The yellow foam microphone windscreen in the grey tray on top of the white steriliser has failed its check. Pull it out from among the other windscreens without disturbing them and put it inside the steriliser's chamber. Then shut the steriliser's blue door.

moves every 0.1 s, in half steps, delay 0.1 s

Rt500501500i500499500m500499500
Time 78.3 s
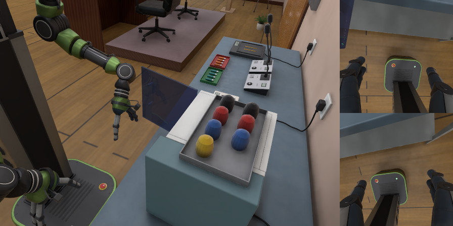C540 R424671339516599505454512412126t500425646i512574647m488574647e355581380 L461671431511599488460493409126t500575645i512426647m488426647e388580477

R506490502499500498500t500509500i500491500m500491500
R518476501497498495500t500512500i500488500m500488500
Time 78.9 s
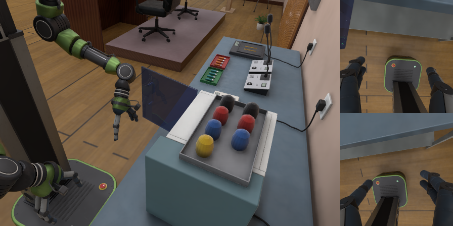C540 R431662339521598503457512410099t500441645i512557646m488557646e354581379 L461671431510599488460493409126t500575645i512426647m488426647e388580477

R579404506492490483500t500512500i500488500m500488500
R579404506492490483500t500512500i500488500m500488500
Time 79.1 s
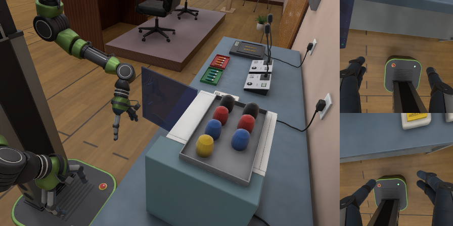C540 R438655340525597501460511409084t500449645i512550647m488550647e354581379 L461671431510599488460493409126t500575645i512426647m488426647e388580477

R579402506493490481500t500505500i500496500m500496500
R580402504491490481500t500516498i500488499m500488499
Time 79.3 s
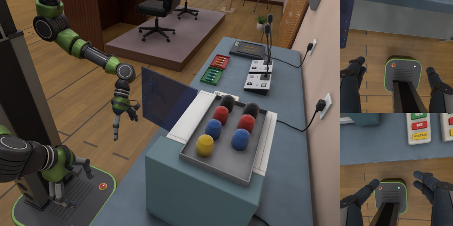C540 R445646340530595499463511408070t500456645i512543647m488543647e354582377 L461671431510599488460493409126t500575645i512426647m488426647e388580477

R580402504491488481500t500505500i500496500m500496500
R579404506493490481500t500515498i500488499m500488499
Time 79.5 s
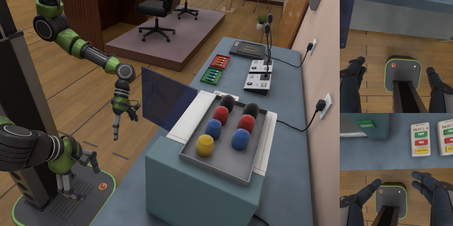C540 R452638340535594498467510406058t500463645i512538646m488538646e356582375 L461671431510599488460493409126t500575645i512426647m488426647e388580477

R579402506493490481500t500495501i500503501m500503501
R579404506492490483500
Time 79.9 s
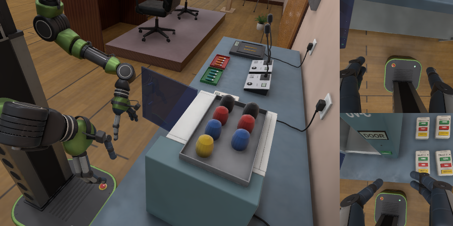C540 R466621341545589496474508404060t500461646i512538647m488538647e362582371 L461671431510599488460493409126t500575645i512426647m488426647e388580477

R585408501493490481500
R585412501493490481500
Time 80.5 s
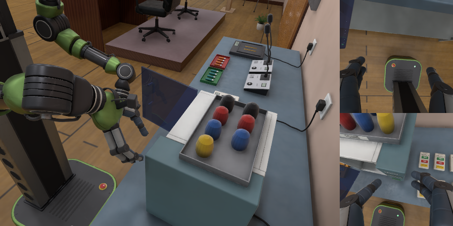C540 R489599341558581494484504401064t500459646i512540647m488540647e378581363 L461671431510599488460493409126t500575645i512426647m488426647e388580477

R586430497492490483500
R580434498492492485500
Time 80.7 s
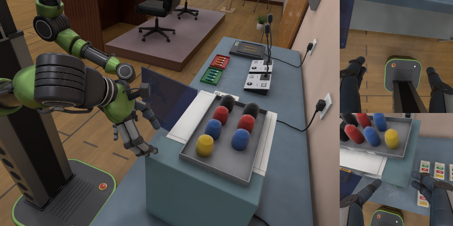C540 R497593341562578494487503401064t500459646i512540647m488540647e384580360 L461671431510599488460493409126t500575645i512426647m488426647e388580477

R567446498494494486500
R550458500496494491500
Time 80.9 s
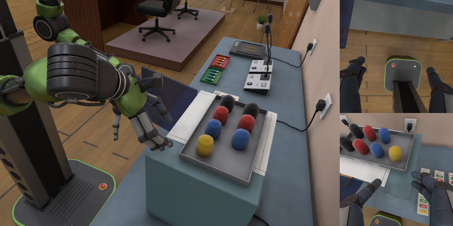C540 R504587341565576494489501401064t500459646i512540647m488540647e390578358 L461671431510599488460493409126t500575645i512426647m488426647e388580477

R529474500498496493500
hold
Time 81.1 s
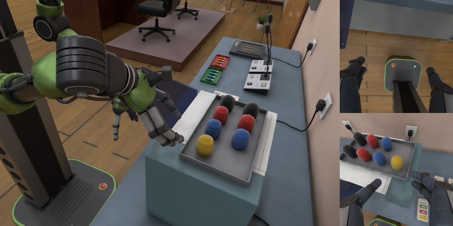C540 R508584341567574494491500400064t500459646i512540647m488540647e394577357 L461671431510599488460493409126t500575645i512426647m488426647e388580477

hold
hold
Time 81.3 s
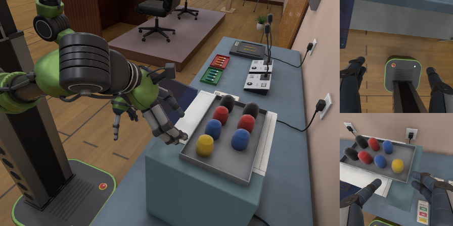C540 R509583341568573494491500400064t500459646i512540647m488540647e396576356 L461671431510599488460493409126t500575645i512426647m488426647e388580477

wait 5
R496498501
hold
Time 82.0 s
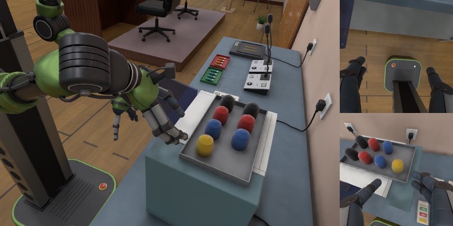C540 R509583341568573494491500400064t500459646i512540647m488540647e396576356 L461671431510599488460493409126t500575645i512426647m488426647e388580477

hold
hold
R511506497t500505500i500495500m500495500
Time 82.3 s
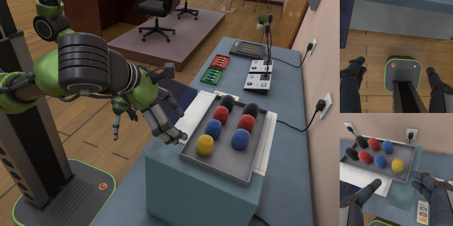C540 R509583341568573494491500400064t500459646i512540647m488540647e396576356 L461671431510599488460493409126t500575645i512426647m488426647e388580477

R524516494
R540526492t500505500i500495500m500495500
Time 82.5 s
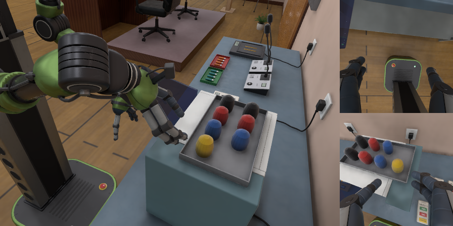C540 R509583341568573494491500400062t500460646i512539647m488539647e396576356 L461671431510599488460493409126t500575645i512426647m488426647e388580477

R543530494t500504499i500497499m500497499
R541528493t500510498i500492498m500492498
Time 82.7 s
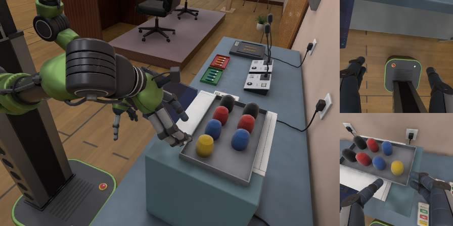C540 R513585340568573494492500400055t500463646i512535647m488535647e398575356 L461671431510599488460493409126t500575645i512426647m488426647e388580477

R535524495t500501500i500499500m500499500
R530520496
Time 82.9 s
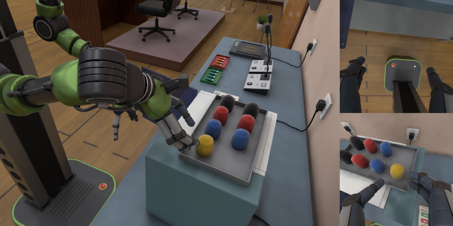C540 R517588339568573494492500400048t500467645i512532646m488532646e401574355 L461671431510599488460493409126t500575645i512426647m488426647e388580477

R528518497
R525516499
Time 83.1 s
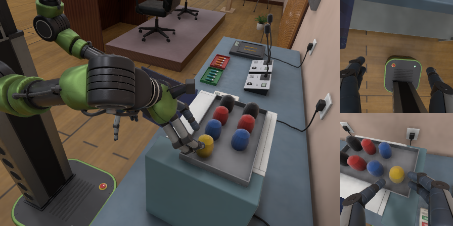C540 R520590339568573494492500400048t500467645i512532647m488532647e402573354 L461671431510599488460493409126t500575645i512426647m488426647e388580477

R523514498
R515508500
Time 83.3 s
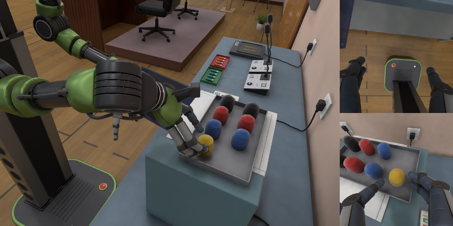C540 R522592339568573494492500400050t500466645i512533647m488533647e404572354 L461671431510599488460493409126t500575645i512426647m488426647e388580477

R506504500
hold
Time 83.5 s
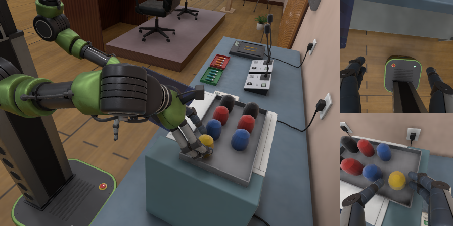C540 R524593338568573494491500400050t500466645i512533647m488533647e406572354 L461671431510599488460493409126t500575645i512426647m488426647e388580477

hold
hold
Rt500508500i500495500m500495500 L487508509498498501500t500491500i500509500m500509500
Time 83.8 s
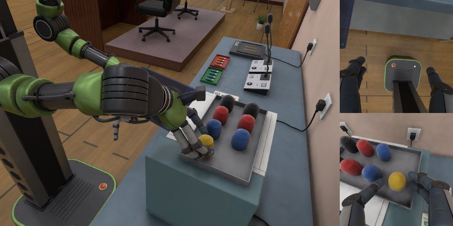C540 R525593338568573494491500400050t500466645i512533647m488533647e406571354 L461671431510599488460493409126t500575645i512426647m488426647e388580477

Rt500510500 L474518520495498503500t500488500i500512500m500512500
Rt500505500i500494500m500494500 L454532539490496506500t500489500i500511500m500511500
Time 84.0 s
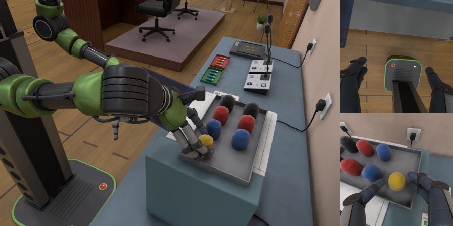C540 R525593338568573494491500400044t500470645i512531647m488531647e406571354 L460671431510599488460493408121t500570646i512432647m488432647e387580477

Rt500504500i500494500m500494500 L442542556487492509500t500489500i500511500m500511500
Ri500494500m500494500 L445542578482488512500t500489500i500511500m500511500
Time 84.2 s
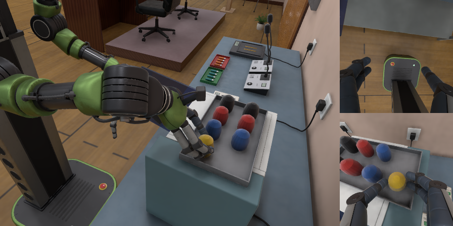C540 R525593338568573494491500400037t500474645i512528647m488528647e406571354 L456674435508598485462489408107t500563646i512439647m488439647e385579476

Rt500510497i500493498m500492498 L457534594480484513500t500489500i500511500m500511500
Rt500520493i500486495m500485495 L488512603478480510500t500489500i500511500m500511500
